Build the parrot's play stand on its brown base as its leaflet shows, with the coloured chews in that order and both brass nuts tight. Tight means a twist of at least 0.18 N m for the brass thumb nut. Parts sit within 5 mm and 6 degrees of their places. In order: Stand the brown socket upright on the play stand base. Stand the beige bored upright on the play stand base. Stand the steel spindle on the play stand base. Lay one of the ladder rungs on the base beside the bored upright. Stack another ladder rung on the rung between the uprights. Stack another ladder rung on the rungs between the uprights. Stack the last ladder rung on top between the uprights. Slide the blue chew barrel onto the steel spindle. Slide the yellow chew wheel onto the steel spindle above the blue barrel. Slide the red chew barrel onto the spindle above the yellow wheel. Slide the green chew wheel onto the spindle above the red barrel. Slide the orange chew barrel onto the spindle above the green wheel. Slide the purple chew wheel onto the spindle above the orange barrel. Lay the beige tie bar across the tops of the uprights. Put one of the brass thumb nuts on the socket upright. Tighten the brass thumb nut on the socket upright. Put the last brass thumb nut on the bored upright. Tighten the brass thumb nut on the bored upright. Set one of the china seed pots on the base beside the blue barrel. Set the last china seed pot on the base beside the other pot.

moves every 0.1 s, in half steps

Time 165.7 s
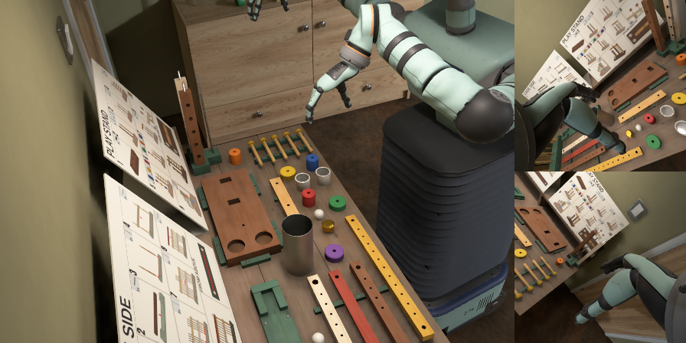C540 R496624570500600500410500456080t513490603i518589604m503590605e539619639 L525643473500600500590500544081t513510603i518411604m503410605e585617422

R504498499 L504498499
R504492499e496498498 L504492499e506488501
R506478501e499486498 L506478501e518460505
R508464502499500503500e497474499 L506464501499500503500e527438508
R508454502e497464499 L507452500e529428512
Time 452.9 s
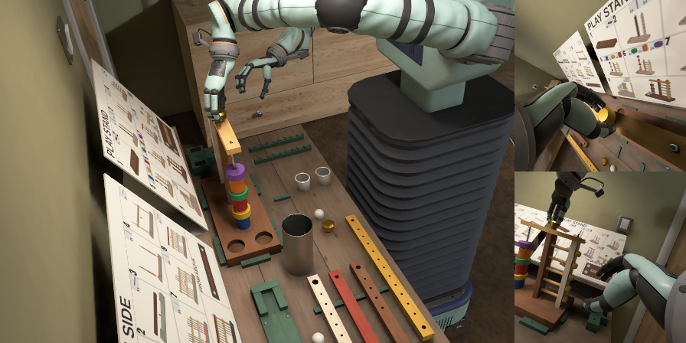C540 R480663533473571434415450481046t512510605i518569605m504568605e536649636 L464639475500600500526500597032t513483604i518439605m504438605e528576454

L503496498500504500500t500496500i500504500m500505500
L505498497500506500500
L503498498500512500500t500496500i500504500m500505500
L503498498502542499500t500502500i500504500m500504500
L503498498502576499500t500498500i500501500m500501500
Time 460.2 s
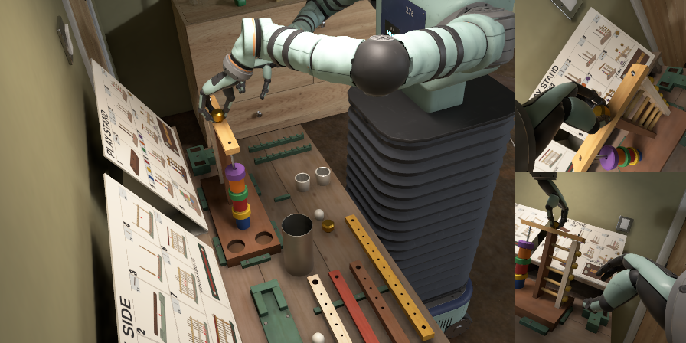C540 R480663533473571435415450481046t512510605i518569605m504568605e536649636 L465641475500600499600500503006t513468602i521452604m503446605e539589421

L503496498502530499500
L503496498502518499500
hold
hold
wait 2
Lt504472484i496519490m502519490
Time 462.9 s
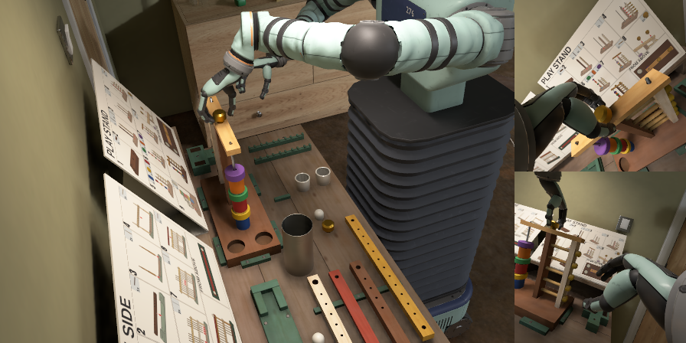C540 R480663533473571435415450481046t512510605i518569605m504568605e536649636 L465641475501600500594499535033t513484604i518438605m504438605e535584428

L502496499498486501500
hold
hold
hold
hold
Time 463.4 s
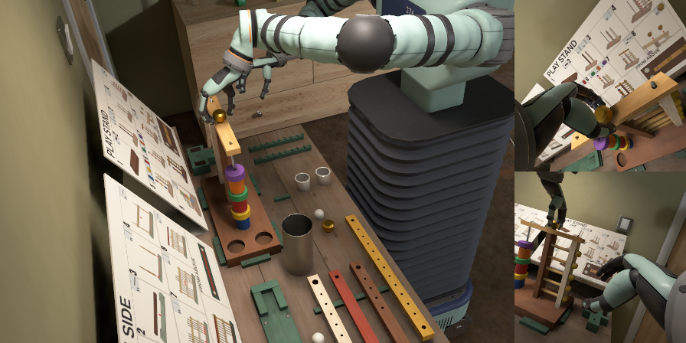C540 R480663533473571435415450481046t512510605i518569605m504568605e536649636 L464641475500600500589500546033t513484604i518438605m504438605e535584430

hold
L503496498500502500500t500494500i500505500m500505500
L504496495502504499500t500489500i500511500m500511500
L504496495502504499500t500488500i500512500m500512500
L505496497500504500500t500496499i500503499m500501499
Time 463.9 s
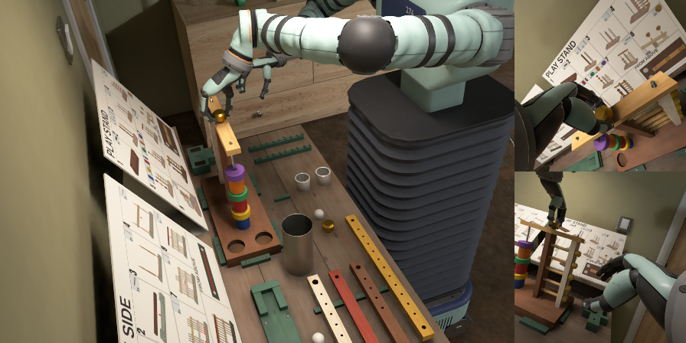C540 R480663533473571434415450481046t512510605i518569605m504568605e536649636 L465641475501600500590499544019t513477605i518445606m504445605e535584429

L503496498500506500500t501485495i499509496m500503498
L502496499500506500500t503471487i499518492m500507496
L502496499500504500500t505465481i499524489m500512495
L504496499500504500500t503474487i499520491m500509496
L504496499500504500500t502480491i499518493m501509497
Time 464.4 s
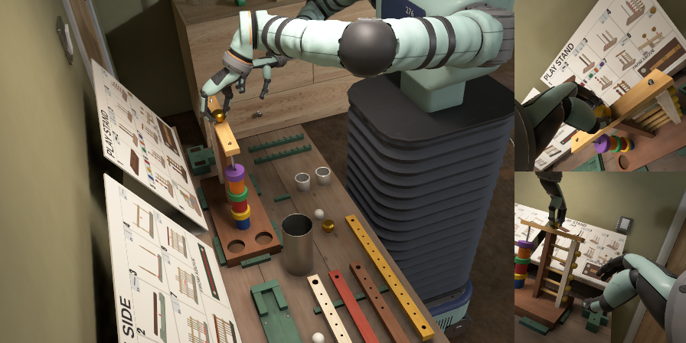C540 R480663533473571434415450481046t512510605i518569605m504568605e536649636 L464641474501600500592500540010t514469603i516447604m503447604e535584428

L504496499500506500500i500519493e502498499
L504494499500518500500
L504494499502528499500
L503496498502532499500
L503496498502534499500t500478491
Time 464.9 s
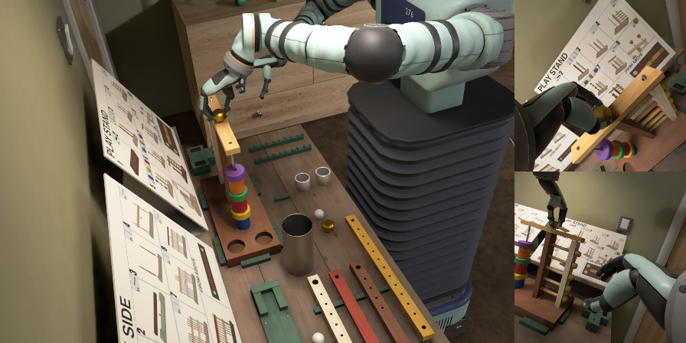C540 R480663533473571434415450481046t512510605i518569605m504568605e536649636 L464641474500600499598500522010t515471603i516447605m504448604e537586424

L504496499502534499500
L503496498502532499500
L503496498502532499500
L503496498502530499500t499478490
L503496498500520500500
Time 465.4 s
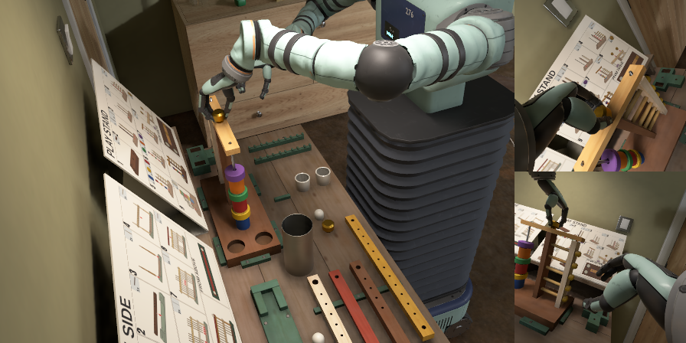C540 R480663533473571434415450481046t512510605i518569605m504568605e536649636 L464641474500600500600500491010t514471603i516448605m504448604e540591419

L504496499
hold
hold
L502496499501498497500t499483493i501514495m500506497
L502496499501496497500t500494498i501505499m500502499
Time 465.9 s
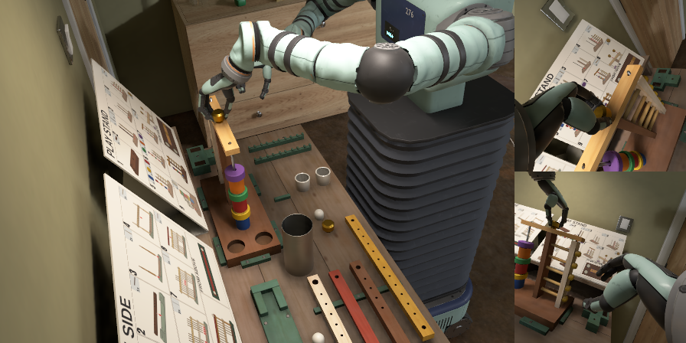C540 R480663533473571435415450481046t512510605i518569605m504568605e536649636 L464641474500600500599500489011t513471603i516448605m503448604e540591418

L503496501501494497500t500501500i500499500m500499500
Li499499500m500499500
L504496499500496500500t500501500i499498500m500498500
L503496498500496500500t500501500i499498500m500498500
L502496499500496500500t500506500i500494500m500494500
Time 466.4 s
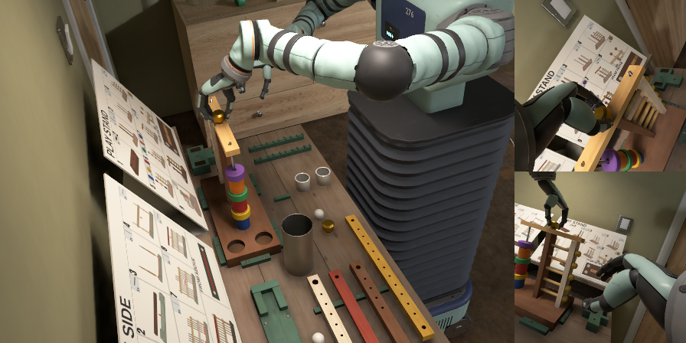C540 R480663533473571435415450481046t512510605i518569605m504568605e536649636 L464641474501600500600499493017t513474604i515445605m503445605e540591419

L503496501500490500500t500509500i501492500m500492500
L504496499500468500500i502494500
L503498501500444500500t500505500i502498500m500497500
L503498501498434501500t500502501
L503496501498436501500
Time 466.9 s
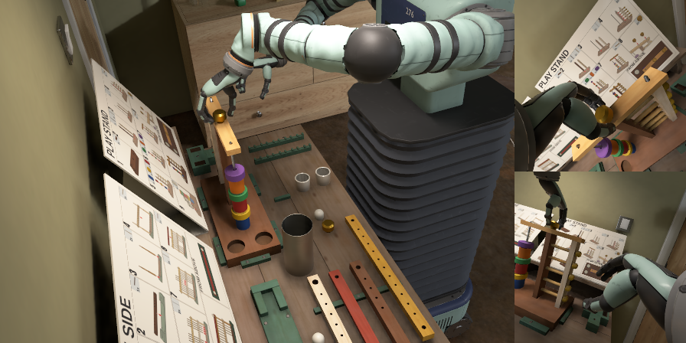C540 R480663533473571435415450481046t512510605i518569605m504568605e536650636 L465641474500600500594500534033t513483604i518438605m503438605e537586425

L502496499498460501500
L502496499500486500500
hold
hold
hold
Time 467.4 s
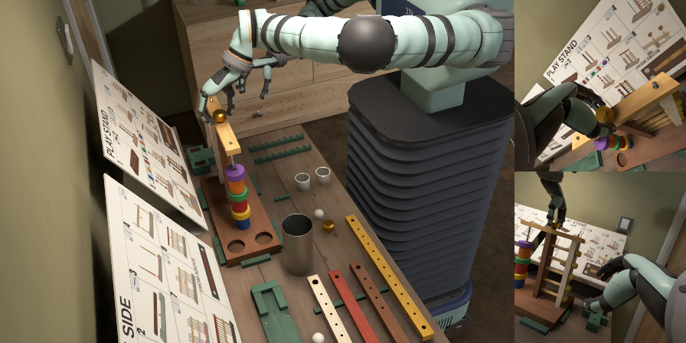C540 R480663533473571435415450481046t512510605i518569605m504568605e536650636 L464641474500600500589499545033t513483605i518438605m503438605e535583429

hold
hold
L504498499498502501500t500494500i500505500m500505500
Lt500488500i500511500m500510500
L505498497500504500500t500488500i500511500m500511500
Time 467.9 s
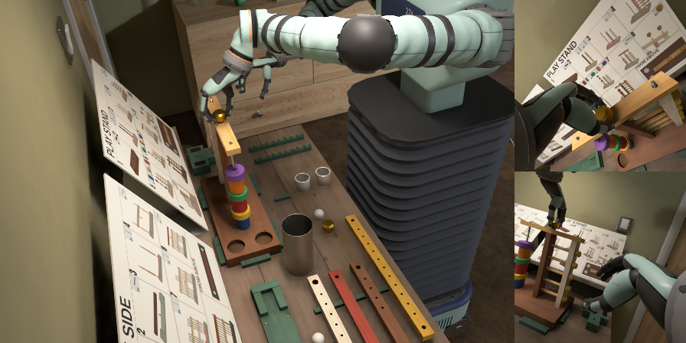C540 R480663533473571434415450481046t512510605i518569605m504568605e536649636 L465641474500600500590500544019t513476605i518445605m503444605e535583429

L503498498500506500500t500496499i500504500m500503500
Lt501489496i500506497m500501499
L504498499500504500500t503475489i499516493m500505497
L504496499500506500500t505464480i499524488m501511495
Lt504468482i499524489
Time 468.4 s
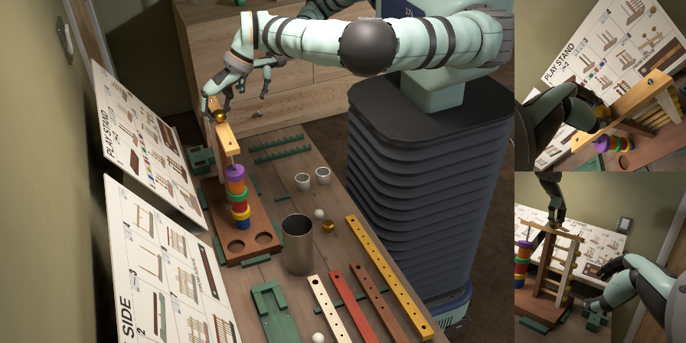C540 R480663533473571434415450481046t512510605i518569605m504568605e536650636 L465641474500600499592500540009t513469603i517447604m503447604e535584428

L503494498500504500500t503475487i499521491
L504496499502506499500t503475487i499522491
L503496501502516499500t503474486i499522490
L503496501502528499500t503473486m500511495
L504496499502534499500
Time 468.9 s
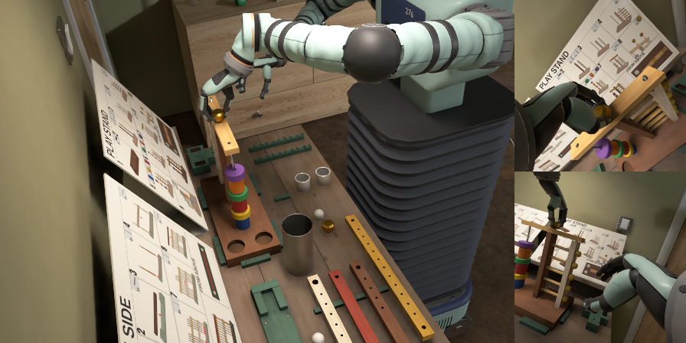C540 R480663533473571434415450481046t512510605i518569605m504568605e536649636 L464641475500600499597500525008t513469603i520450604m503447604e537586425

L505496497502534499500t504472485m501512495
L503496498502532499500t504472484i496520490
L503496498502532499500t504471484i496521490m501513494
L504496499502534499500
L504496499502532499500e508506487
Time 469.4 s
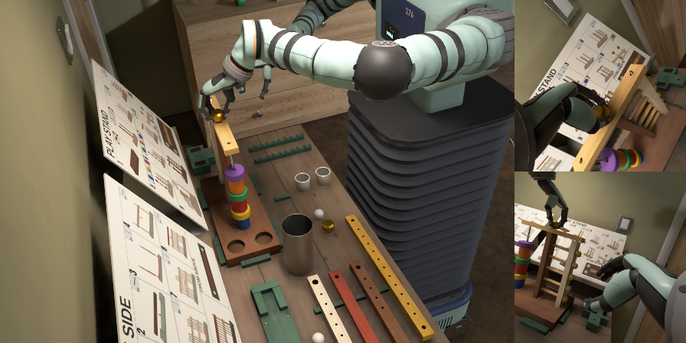C540 R480663533473571435415450481046t512510605i518569605m504568605e536649636 L465641474499600499600501497007t513468602i521450604m502447604e540591419

L503496498500518500500
hold
hold
L503496501501498497500t503477489i496517492m502510495
L500496500t501492497i498506498m501504499
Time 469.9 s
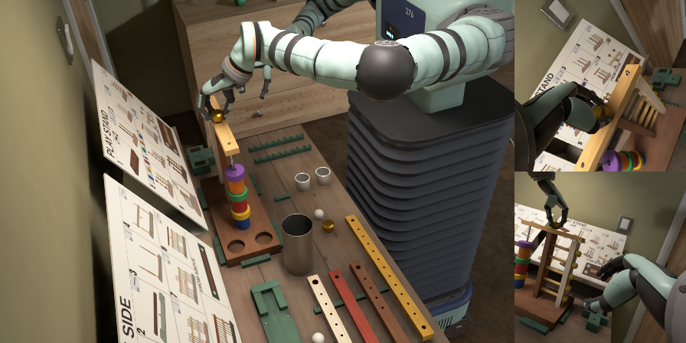C540 R480663533473571435415450481046t512510605i518569605m504568605e536650636 L464641474499600499599500489008t512469602i517449604m501446604e540590419

L502496499501496497500t501500500i501500500m500499500
L504494499502494499500t501501500i503500500
Lt500501500i501499500m500498500
L503496501500496500500t500501500i501498500m500498500
L503496501500494500500t500507500i502494500m500494500
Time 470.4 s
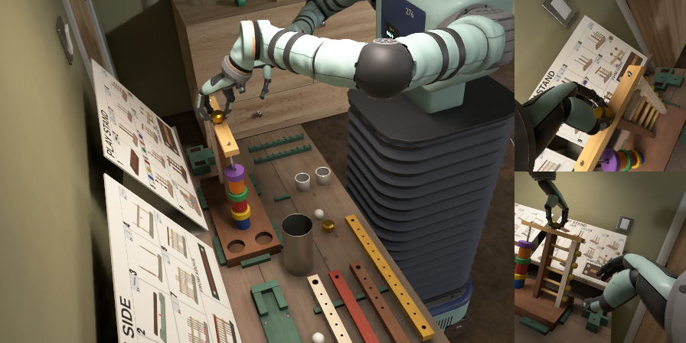C540 R480663533473571435415450481046t512510605i518569605m504568605e536650636 L464641474500600500600500493014t513472603i520447604m501444605e540590419

L503496501500490500500t500512500i500490500m501491500
L503498498500470500500t500512501i498492501
L503498498500446500500t500506501i498496501m502498501
L503496501500434500500i498499501
L501496502498436501500i499500500
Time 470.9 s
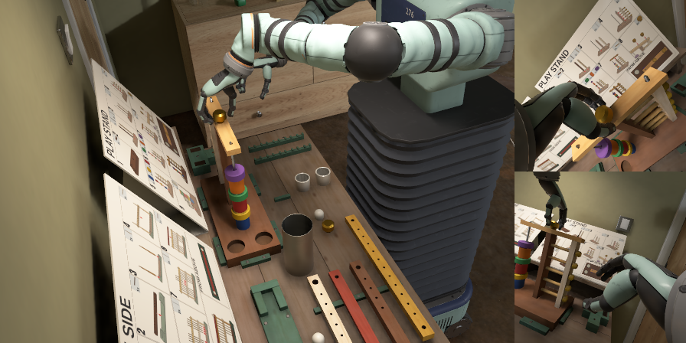C540 R480663533473571435415450481046t512510605i518569605m504568605e536650636 L464641474500600501594500534033t513483604i518438606m503437605e537585425

L501496502498458501500m500501500
hold
hold
hold
hold
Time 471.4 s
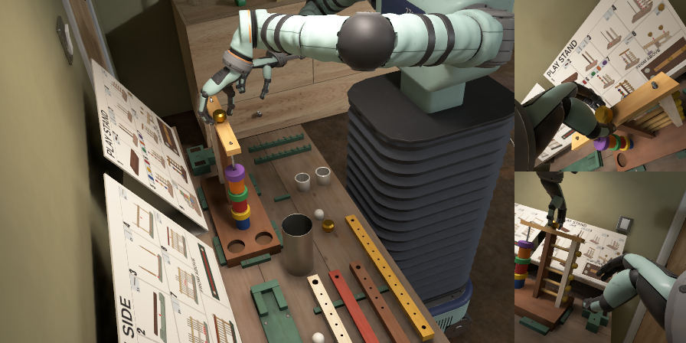C540 R480663533473571435415450481046t512510605i518569605m504568605e536650636 L464641474500600500589500546033t513483604i518438605m503437605e535583430

hold
hold
L503496498500502500500t500495500i500505500m500506500
L505496497500504500500t500490500i500511500m500511500
L505496497500504500500t500489500i500512500m500512500
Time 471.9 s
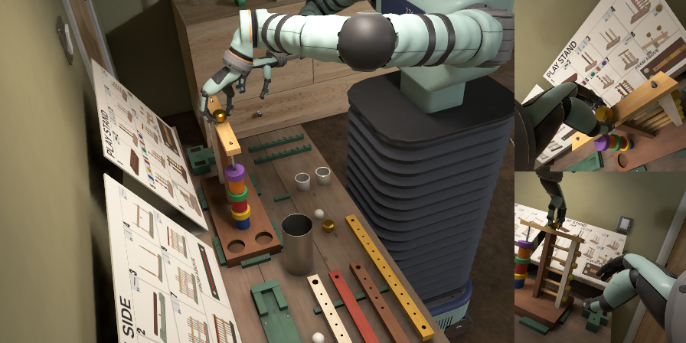C540 R480663533473571434415450481046t512510605i518569605m504568605e536650636 L465641474500600500590500544020t513477604i518445606m503445606e535583429

L505498497500504500500t500491500i500505500m500506500
L503498498500506500500t500502500m500503500
Lt501487495i499511496m500504497
L503496498500504500500t503473487i498521491m501509495
L503496498500506500500t505463480i498526487m501512494
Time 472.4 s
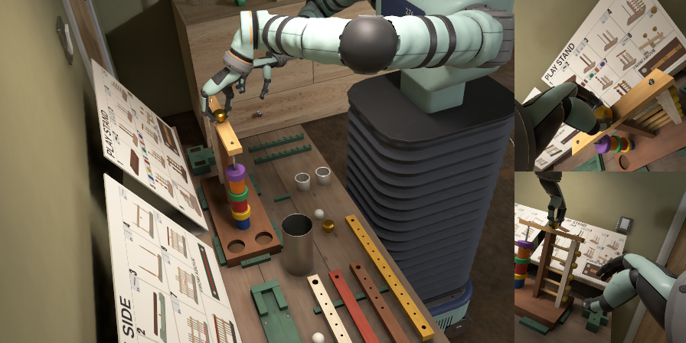C540 R480663533473571434415450481046t512510605i518569605m504568605e536650636 L465641474500600499592500540010t513472603i515448605m503450604e536583428

Lt504467482
L504496499502506499500
L506494501502518499500
L504494502502528499500
L503496501502532499500
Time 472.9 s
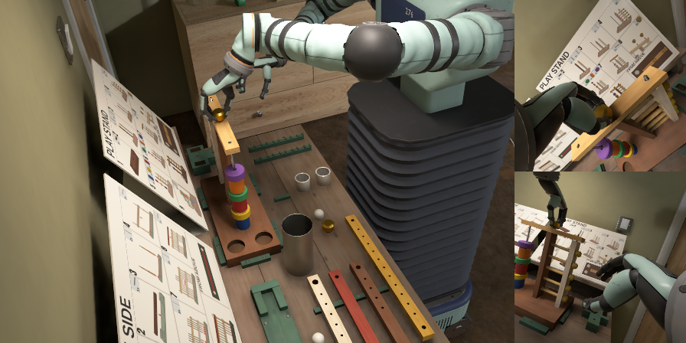C540 R480663533473571434415450481046t512510605i518569605m504568605e536649636 L464641474499600499597501525009t515471603i519449605m503450604e537585425

L503496498501532497500
L505496497501534497500
L504496499502534499500
L504496499502532499500
L503496498502530496500
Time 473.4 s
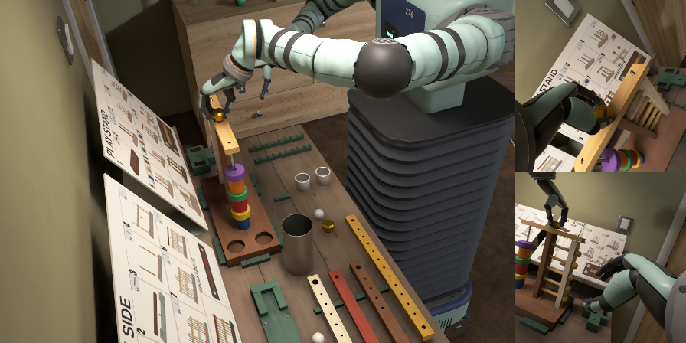C540 R480663533473571434415450481046t512510605i518569605m504568605e536649636 L464641474499600499600501494009t515471603i519449605m503450604e540590419

L503496498502520496500t501470483m501512494
hold
hold
hold
L504496499501498497500t500484493i498513495m500506497
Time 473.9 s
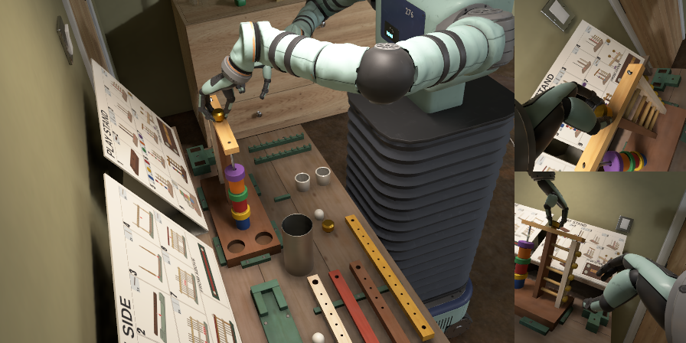C540 R480663533473571435415450481046t512510605i518569605m504568605e536649636 L464641474499600500599501488009t515471603i519449605m504449604e541591418

L503496501501496497500t500500501i500501500m500501500
L503496501501496497500t500501500i500499500m500499500
L504496499501496497500i500498500m500498500
L504496499499496498500t500500499i500498500m500498500
L503496501500494500500t500501500i500498500m500497500
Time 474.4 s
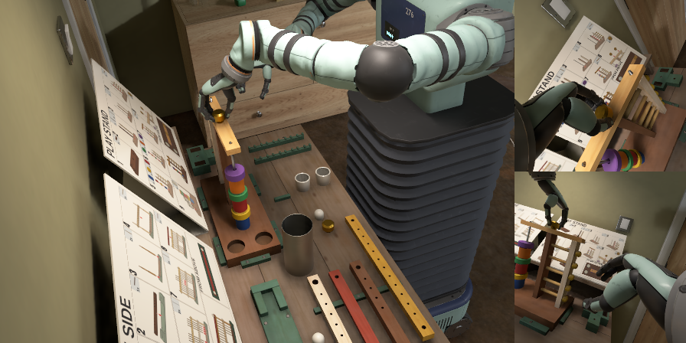C540 R480663533473571435415450481046t512510605i518569605m504568605e536650636 L464641474500600499600500492016t515474603i519445605m504446605e540591419

Lt499508500i500492500m500491500
L502496499500492500500t498510501i499491500m500491500
L503496498500468500500i499494500m500494500
L503498501500444500500t499504501
L503498501500434500500
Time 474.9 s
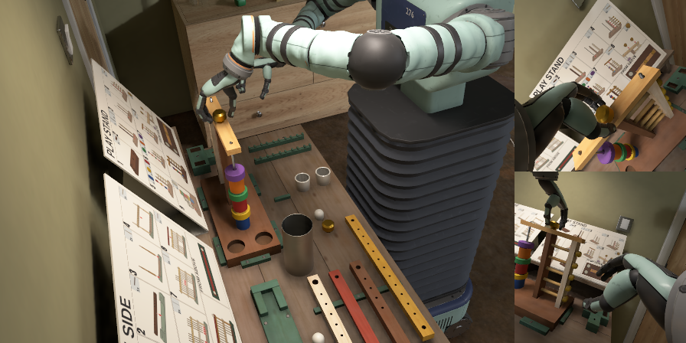C540 R480663533473571435415450481046t512510605i518569605m504568605e536650636 L464641474501600500597499522034t513484604i518437605m504438605e538587423

L503496501498436501500i500501500
L502496499498460501500t500499500
L502496499
L503496498500496500500
hold
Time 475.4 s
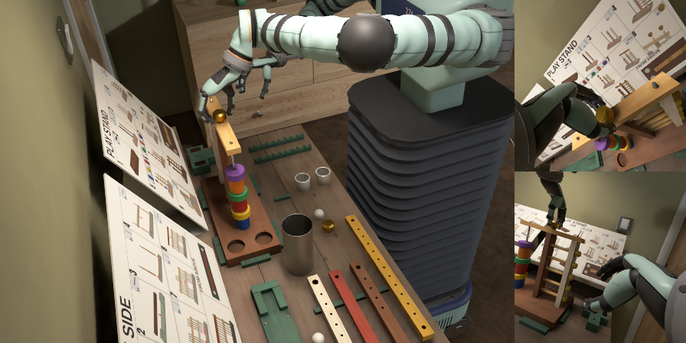C540 R480663533473571435415450481046t512510605i518569605m504568605e536650636 L464641474500600500589500546033t513483604i518438605m504438605e535583430

hold
hold
L503498501500504500500t500497500i500503500m500502500
L504500499500506500500t500492500i500509500m500507500
L506498498500506500500t500488500i500512500m500511500
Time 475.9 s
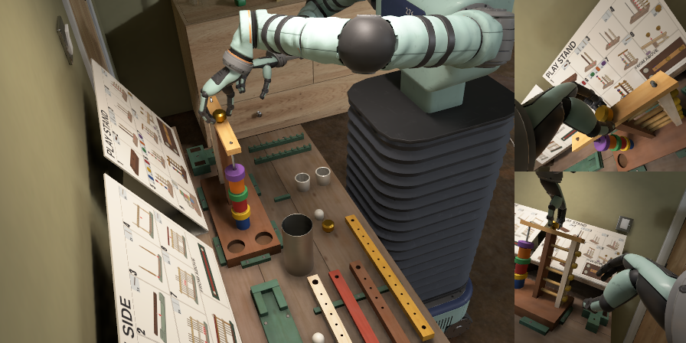C540 R480663533473571434415450481046t512510605i518569605m504568605e536650636 L465641474500600500590500543023t513479605i518444606m504442605e535584429

Lt500489500i500509500m500511500
L503498498500504500500t500496500i500504500m500504500
L502498499500506500500t500503499i499500499m500504500
Lt501484494i499513495m500503498
L503496498500504500500t503470486i498521491m500508496
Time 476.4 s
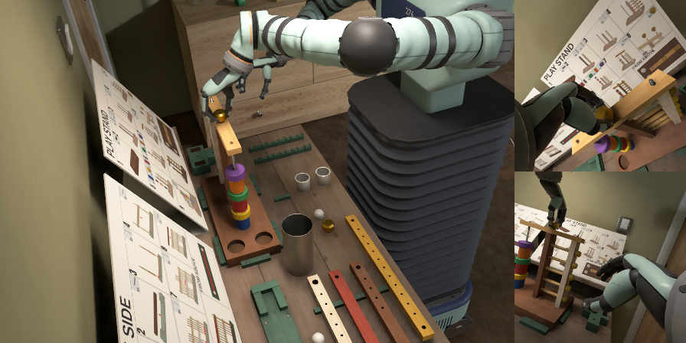C540 R480663533473571434415450481046t512510605i518569605m504568605e536650636 L465641474501600500592500540012t513473604i518449605m504450605e535584428

L503496498500506500500t505461478i498527487m500511494
L504494499500506500500t505464480
L504494499500516500500t505468483i502526488m501510495
L504496499502528499500t503475489i499522491m501508497
L504496499502532499500i498520491m501509496
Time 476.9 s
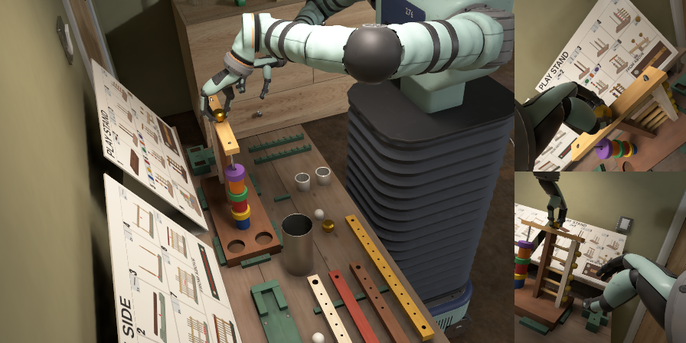C540 R480663533473571434415450481046t512510605i518569605m504568605e536649636 L465641474500600499597500524009t514471603i519449605m503450604e537586425

L503496498502532499500
L503496498502534499500t502472486i497523489m501510495
L503496498502534499500t503469483i497525487m501511494
L503496501502534499500t503467481i497526486m501512494
L504496499502530499500
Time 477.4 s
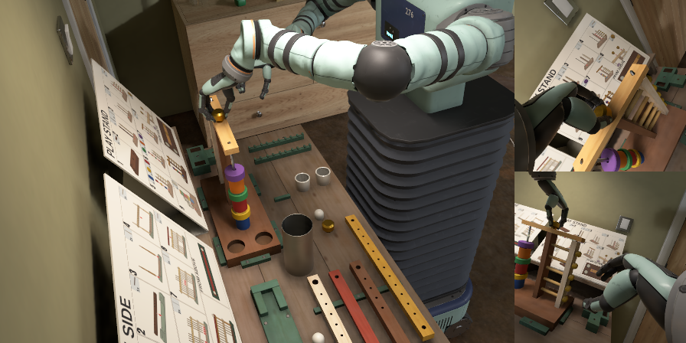C540 R480663533473571435415450481046t512510605i518569605m504568605e536649636 L464641474499600499600500493008t515470603i518449605m503450604e540591419

L504496499502518499500t502467482
hold
hold
Lt500474488i498521491m501509496
L503496501501498497500t500491497i499508498m500503499
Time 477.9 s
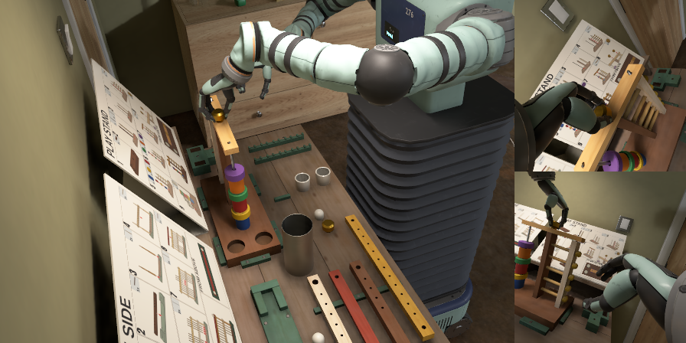C540 R480663533473571435415450481046t512510605i518569605m504568605e536649636 L464641474499600500599501489008t515470603i520449605m503450604e540592418

L502496499501496497500t500501500i499499500m500499500
L502496499501496497500t500501500i499499500
L504496499500496500500t500501500i500499500m500498500
L504496499500496500500t500501500i500498500m500498500
L502496499500496500500t500505500i499494500m500494500
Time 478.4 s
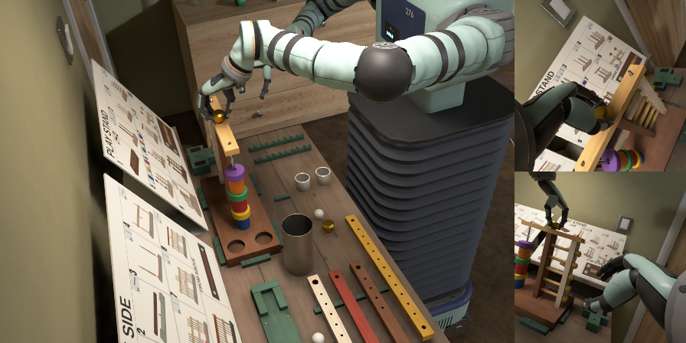C540 R480663533473571435415450481046t512510605i518569605m504568605e536650636 L464641474500600499600500493015t515474604i519445606m503446605e540591419

L502496499500490500500t499510500i499490499m501489500
L504496499500468500500t498510500i499492499m501491500
L503496501500444500500t498506501i500496500m501496501
L503496501500434500500
L503498501500436500500i500501500e477466552
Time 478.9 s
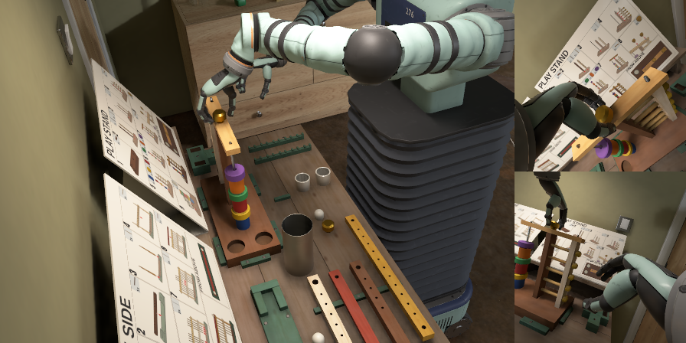C540 R480663533473571435415450481046t512510605i518569605m504568605e536650636 L465641474501600500594499534034t513484605i518437605m504438605e537586425

L502496499498460501500
L502496499498486501500
hold
hold
hold
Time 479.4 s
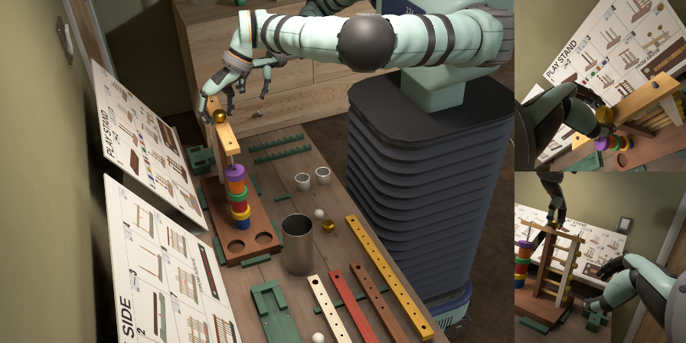C540 R480663533473571435415450481046t512510605i518569605m504568605e536649636 L464641474500600500589500545033t513484605i518438605m504438606e535583430

hold
hold
L504496499t500494500i500505500m500506500
L506496498500502500500t500488500i500510500m500512500
L504496499500504500500t500487500i500511500m500513500
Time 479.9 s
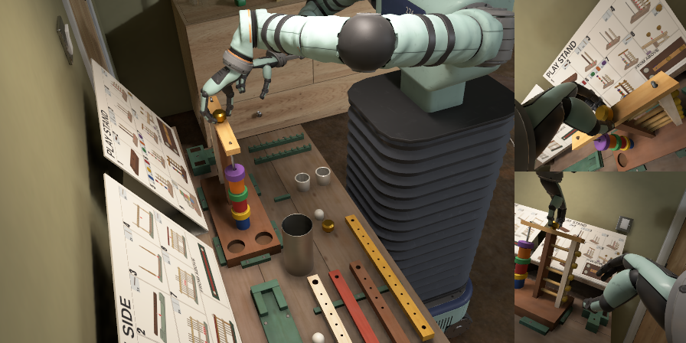C540 R480663533473571434415450481046t512510605i518569605m504568605e536649636 L465641475500600500590500544019t513476605i518445605m504446606e535583430

L503498498500504500500t500495499m500506499
L503498498500504500500i500501500m500501499
L503498501501506502500t501484494i499509496m500505497
L503496501501506502500t503469486i499518492m500510495
L503496498500504500500t505463479i499524488m500514493
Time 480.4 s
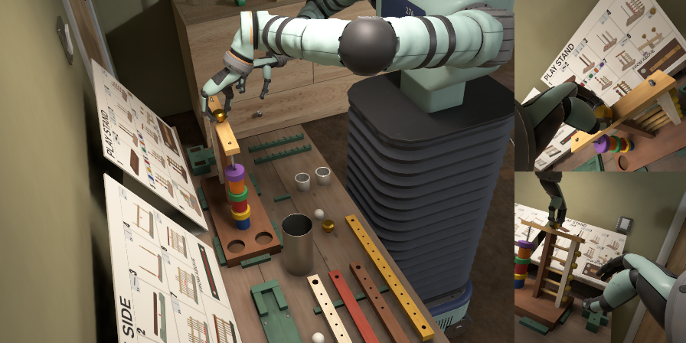C540 R480663533473571434415450481046t512510605i518569605m504568605e536649636 L464641475500600500592500540010t513471603i518448605m503449605e535584428

L503494498500504500500t504466481
L504494499502506499500
L504494499502516499500t503474487i499521491m503509496
L504496499502528499500t502479491i499518493m503507497
L504496499502534499500t501477489i499520491m502508496
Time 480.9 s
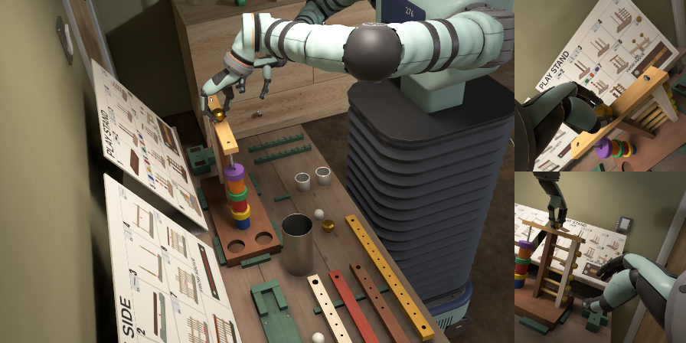C540 R480663533473571434415450481046t512510605i518569605m504568605e536649636 L464641475500600500597500525008t517470603i517446605m503452604e537586425

L504496499502534499500t499473486i499523489m501509496
L503496498502534499500t498470483i501526487
L503496498502534499500t498469482i501527486m502509495
L504496499502532499500i499527487
L504496499502530499500t497470483m502510495
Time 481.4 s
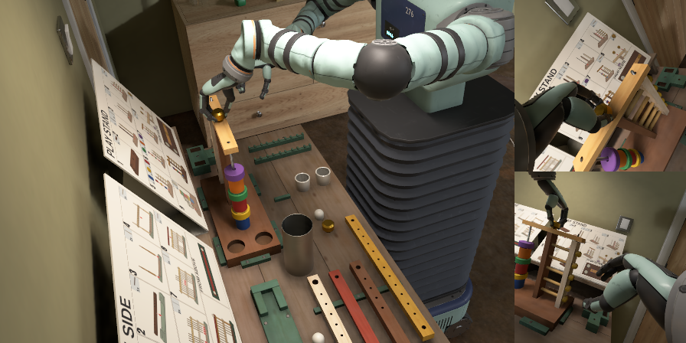C540 R480663533473571435415450481046t512510605i518569605m504568605e536649636 L464641474499600499600501494007t518469603i518447605m503452604e540590420

L504494499502520499500
hold
hold
L504496502501500497500t496476488i499521491m501507496
L502496503501498497500t498492497i500507498m500503499
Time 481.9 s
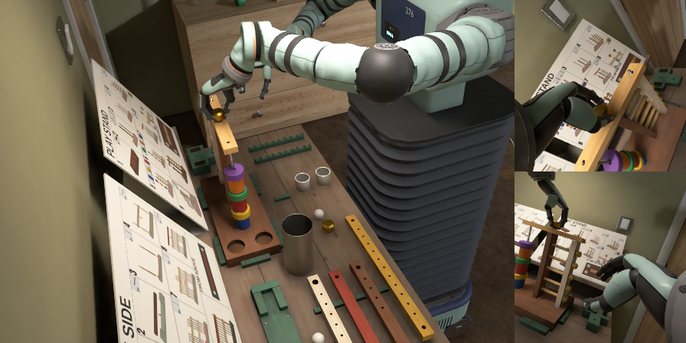C540 R480663533473571435415450481046t512510605i518569605m504568605e536649636 L464641474499600499599501489007t518469603i520447605m503452604e540591418

L503496501502496496500t500501500i499499500m500499500
Lt500501500
L503496501502496499500t500501500i499498500m500498500
L503496501500496500500t499501500i499498500m500498500
L503496498500496500500t498506500i499495500m500492500
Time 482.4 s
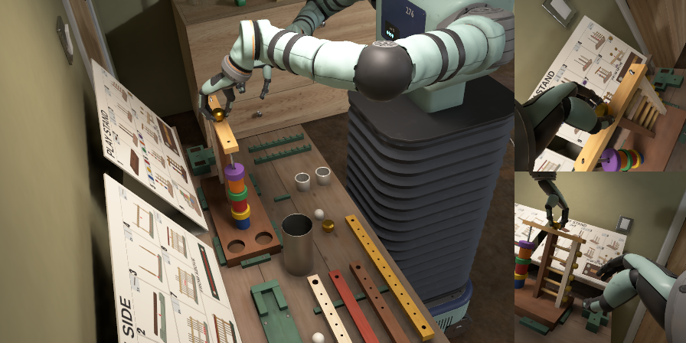C540 R480663533473571435415450481046t512510605i518569605m504568605e536649636 L464641475500600500600500493014t518472603i518443605m503449604e540591419

L503496498500490500500t496512501i499491500m500487500
L502496499500468500500t495513501i500493500m501488500
L503498501500446500500t496508501i500498500m501494501
L503498501500434500500t498502501i500502500m501499501
L501496502498436501500t499499500
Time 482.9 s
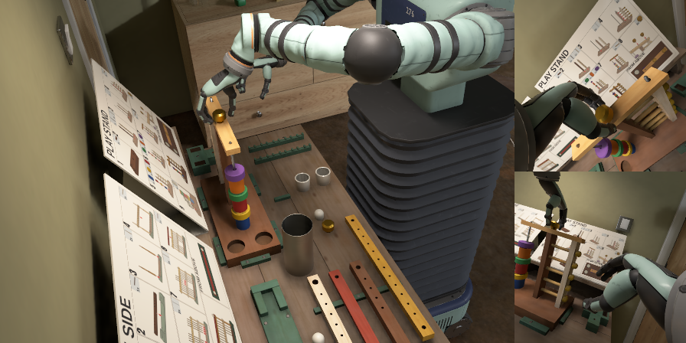C540 R480663533473571435415450481046t512510605i518569605m504568605e536649636 L464641474500600501594499535035t513484605i518437605m504437605e537586425

L503496501498460501500m500501500
hold
L503496498500498500500
hold
hold
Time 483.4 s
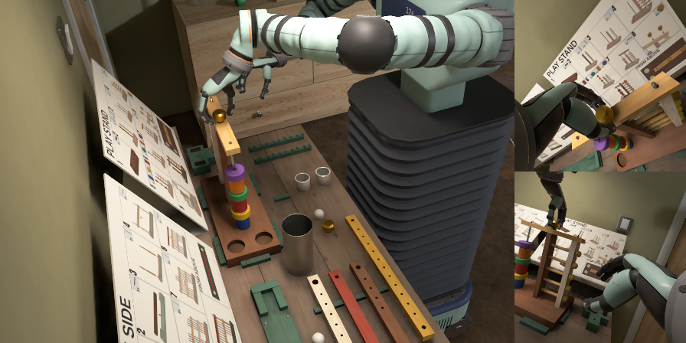C540 R480663533473571435415450481046t512510605i518569605m504568605e536649636 L464641474500600500589500545033t513483604i518438605m504437605e535584429

hold
hold
Lt500495500i500505500m500506500
L503498498500502500500t500490500i500511500m500511500
L503498498500504500500t500489500i500512500m500512500
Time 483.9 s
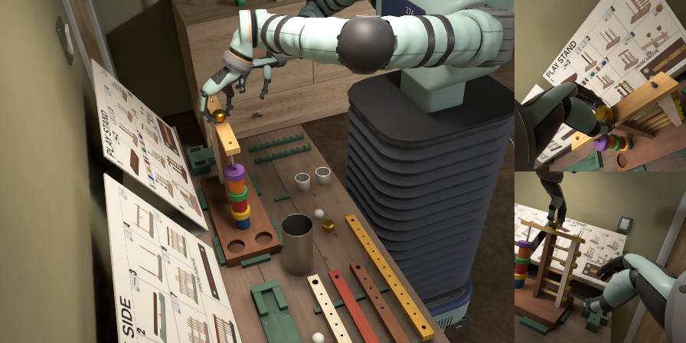C540 R480663533473571434415450481046t512510605i518569605m504568605e536649636 L464641475500600500590500544020t513477604i518445606m504445606e535584429

L503496498500506500500t500494500i500504500m500503500
Lt501491497i500506497m500502498
L504496499500504500500t502476490i499516493m500506496
L504496499500504500500t504466481i499525488m500512494
L502496499500504500500i499524488
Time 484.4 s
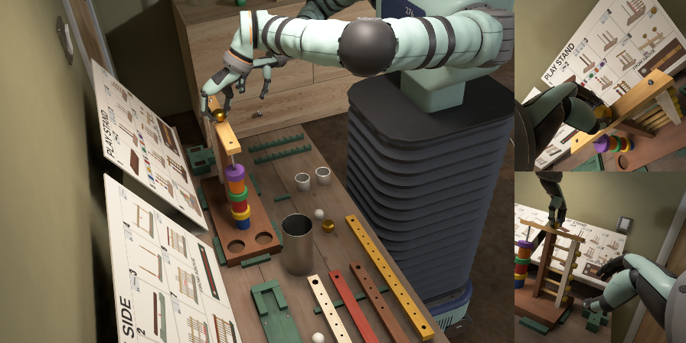C540 R480663533473571434415450481046t512510605i518569605m504568605e536649636 L464641475500600500591500541009t513470602i517448604m503448604e535584428

L502496499500506500500i499525488m501512495
L504494499500508500500t505471484
L506494498502516499500
L506496498502526499500
L504496499502532499500
